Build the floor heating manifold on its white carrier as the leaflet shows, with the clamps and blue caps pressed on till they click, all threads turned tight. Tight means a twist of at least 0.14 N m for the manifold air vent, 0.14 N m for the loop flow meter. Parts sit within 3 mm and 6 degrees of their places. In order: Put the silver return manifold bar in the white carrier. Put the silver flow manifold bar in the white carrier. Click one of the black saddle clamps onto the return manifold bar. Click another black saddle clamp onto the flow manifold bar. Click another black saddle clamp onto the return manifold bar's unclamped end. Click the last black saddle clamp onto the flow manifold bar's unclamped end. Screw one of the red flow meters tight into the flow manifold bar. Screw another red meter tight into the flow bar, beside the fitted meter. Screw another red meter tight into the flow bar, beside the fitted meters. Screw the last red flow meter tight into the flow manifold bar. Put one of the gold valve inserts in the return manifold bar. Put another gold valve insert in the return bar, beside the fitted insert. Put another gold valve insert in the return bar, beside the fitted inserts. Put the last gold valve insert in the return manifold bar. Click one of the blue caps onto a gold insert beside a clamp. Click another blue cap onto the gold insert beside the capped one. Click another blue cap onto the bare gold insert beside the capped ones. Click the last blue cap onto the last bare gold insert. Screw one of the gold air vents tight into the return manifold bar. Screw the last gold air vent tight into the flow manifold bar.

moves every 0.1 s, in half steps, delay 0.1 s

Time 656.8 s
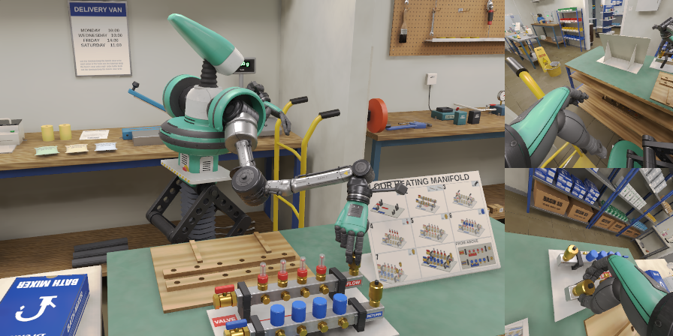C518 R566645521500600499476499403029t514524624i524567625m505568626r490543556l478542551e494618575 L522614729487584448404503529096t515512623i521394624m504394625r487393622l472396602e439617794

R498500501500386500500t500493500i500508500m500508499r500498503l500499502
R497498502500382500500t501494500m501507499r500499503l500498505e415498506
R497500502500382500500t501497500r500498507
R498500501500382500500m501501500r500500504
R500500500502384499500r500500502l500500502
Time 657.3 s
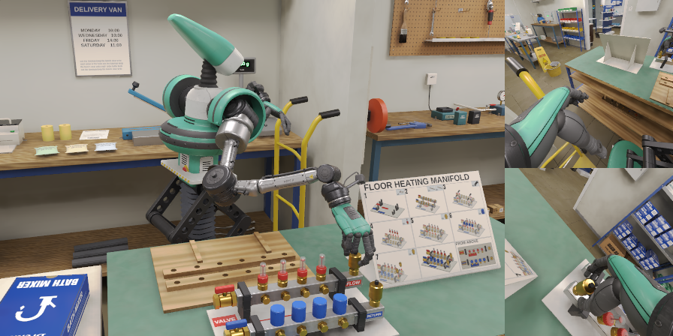C518 R566645522499600499564500423042t515518624i524575625m506575625r490541561l478540556e478618576 L521614729487584448404503529096t515512623i521394624m504394625r487393622l472396602e439618794

R499500498502384499500r500500502
R499498498502384496500l501500502
R499500498503382498500
R500500500502382499500r500500502l501500502
R500498500502388499500
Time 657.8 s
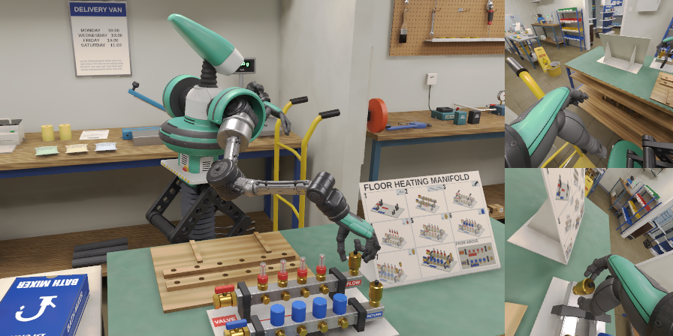C518 R566645521499600499596501527041t515518624i524575625m506575625r490541564l479539558e486609570 L521614729487584448404503529096t515512623i521394624m504394625r487393622l472396602e439618794

R500498500502410499500
R499498503500438500500r500499501
R499498503500466500500
R498498501500486500500
hold
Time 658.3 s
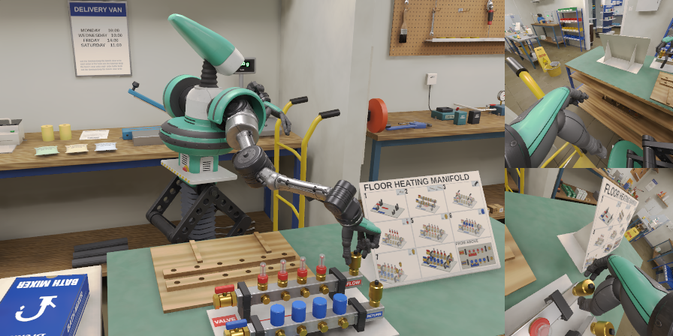C518 R566645521501600499572500570041t515518624i524575625m506575625r490540566l479539559e501600568 L522614729487584448404503529096t515512623i521394624m504394625r487393622l472396602e439618794

hold
hold
R500500500499502503500t500503500i500497500m500498500
R499500498t500505500i500495500m500495500
R499500498500504500500t500505500i500495500
R499500498500504500500t500504500i500495500m500495500
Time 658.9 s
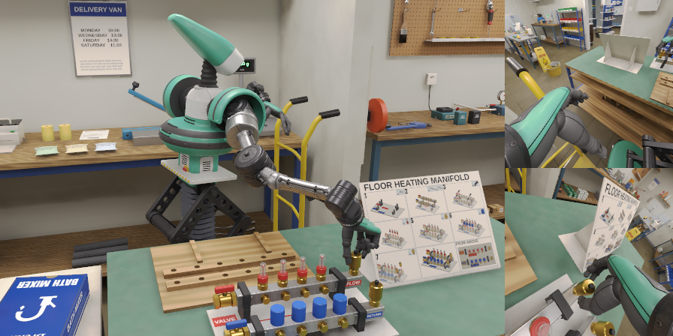C518 R566645521499600499572501569035t515522624i524571625m506572625r490540566l479539559e501600568 L522614729487584448404503529096t515512623i521394624m504394625r487393622l472396602e439618794

R498500501500504500500t500504500i500495500m500495500
R500500500500504500500t500504500i500495500
R500500500500510500500t500504500i500495500m500501500
R500500500500518500500t500505499i499497499m500497499
R500500500500538500500t501518495i498492498m499491497r500500498l500500498
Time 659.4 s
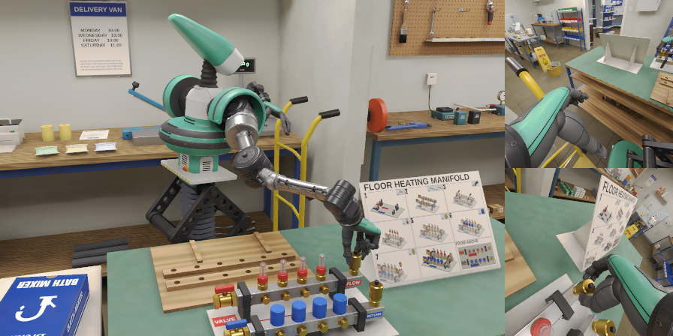C518 R566645521499600499577501564027t515525625i524566626m506569625r490540566l479539559e498602568 L522614729487584448404503529096t515512623i521394624m504394625r487393622l472396602e439618794

R500500500500560500500t503524492i498489496m499487495r500500497
R500500500499588498500l501500497
R500500500499608498500t503523492i498487496r500500497
R500500500499616498500t502525492m500487496r500500497l501500498e428552533
R502500499499616498500t503529489i497484495m500485494r500500497l500500498
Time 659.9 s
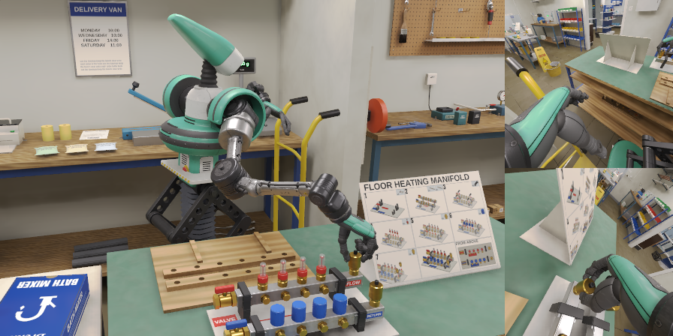C518 R566645521499600499600501499024t515528624i524566625m506567625r490540562l479540556e479615574 L521614729487584448404503529096t515512623i521394624m504394625r487393622l472396602e439618794

R502500499499618498500t503532487i497482494m500483493r500500497l500500498e475532524
R502500499500620500500r500500497l500500498
R501500497500622500500l500501498
R501500497500620500500r499501498l500501498
R501498497499608498500
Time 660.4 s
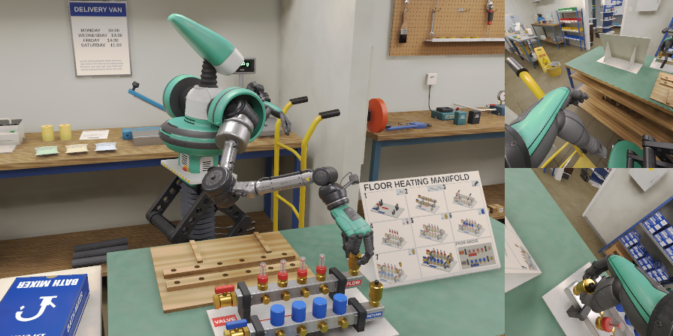C518 R566646521499600500548500412023t515528624i524565625m507567625r491540558l479540553e481621577 L521614729487584448404503529096t515512623i521394624m504394625r487393622l472396602e439617794

R499498498498590501500e559488487
R498498497499576503500t505532487r500501499l500501499
R496498498499568503500
R496498498500564500500e554488495
R494498499500560500500t510533487i497485495r500501499
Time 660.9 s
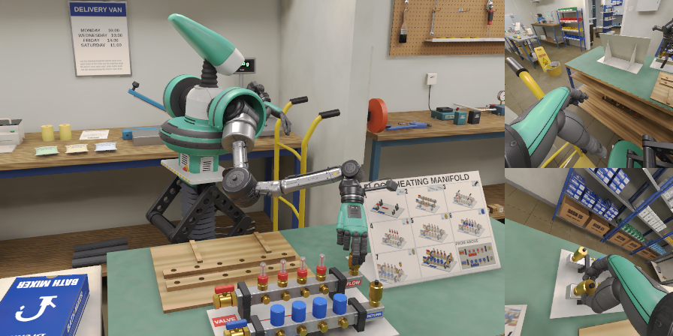C518 R567646521500600499477499403023t510528624i524563625m507567625r490541557l478542551e496619575 L522614729487584448404502529096t515512623i521394624m504394625r487393622l472396602e439618794

R494498499501556502500
R494498499501552502500t513533487i497486495m498482493r500502499
R493498500501548502500t516533487e534468490
R493498500501542502500t519533487i497488495m498481492e514436471
R494498499501528502500t520533487i497486495e507442474
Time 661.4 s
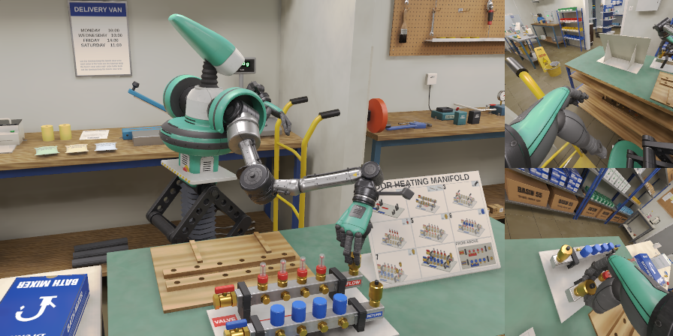C518 R566646521500600499436499423022t505528623i525562625m507567625r490543556l478542551e505611573 L522614729487584448404503529096t515512623i521394624m504394625r487393622l472396602e439618794

Rt521534487
R497498499502504499500t521534486i496485494m498485493
R499498498
hold
Rt515528490i497486495m500489496
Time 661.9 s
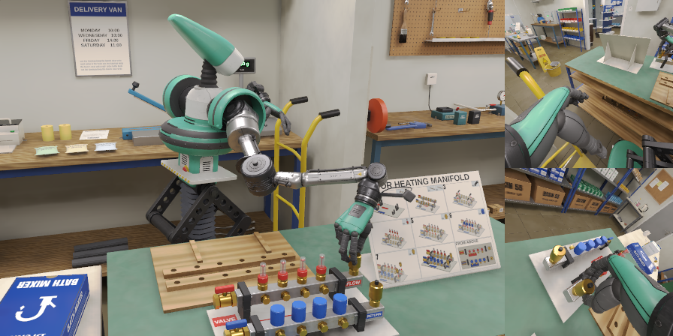C518 R566646521499600499430499428022t508527624i525564625m505564624r490543556l478542551e505608571 L522614729487584448404503529096t515512623i521394624m504394625r487393622l472396602e439618794

Rt507511498i499495499m501496499
R501496497t500499500i501500500m501501500
Rt500499500i500501500m500501500
R502494499t501499500i500502500m500502500
R502484499t501499500i499503500m500502500e499478491
R500470500t502496500i500505500m500505500r500499501l500500501e493462486
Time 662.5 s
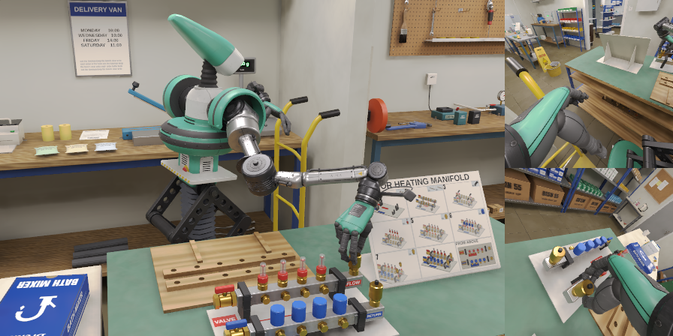C518 R566644521499600499430499429028t508524624i526566625m506567625r490543556l478542551e505606571 L522614729487584448404503529096t515512623i521394624m504394625r487393622l472396602e439618794

R494454502500490500500t505490500i499510500m500511500r500498504e482464483
R489444505502476499500t506487500i499514500m500516501r500499503l501498505e466472484
R478438507503452501500t505485500i499517500m500518500r500499506l500499503e439490488
R471432510501432502500t503489500i499514500m500513500l501497504e423510496
R463434513500420500500m500506500r500500502l501498503e416534508
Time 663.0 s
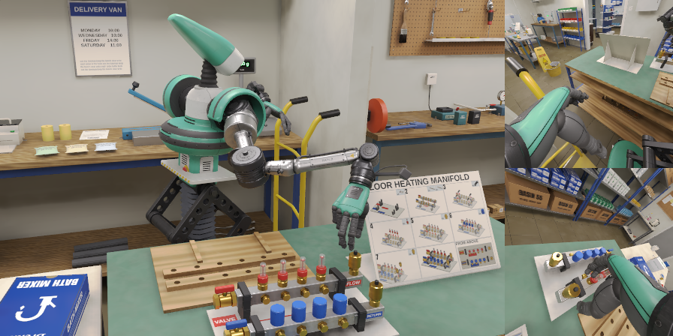C518 R563632522499600500449499414061t514508624i524584625m506586625r490541561l478540555e498601568 L522614729487584448404502529096t515512623i521394624m504394625r487393622l472396602e439618794

R460434512500414500500r500500502e418534514
R459440510500412500500r500500502l500500502e423530518
R462442511500414500500e438534522
R466450510500422500500r500500502
R469460508501434502500l500501501
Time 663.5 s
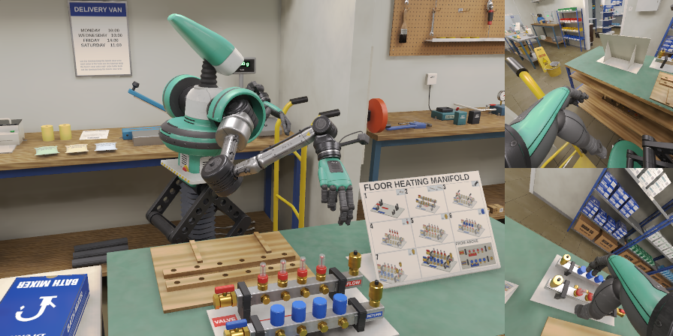C518 R552614525500600499529499404070t515504624i524589625m506589625r490541565l479538559e475610572 L521614729487584448404503529096t515512623i521394624m504394625r487393622l472396602e439618794

R477472506501452502500r500499501
R486482504500468500500
R494490502500482500500
R496496501
R498498501502498499500
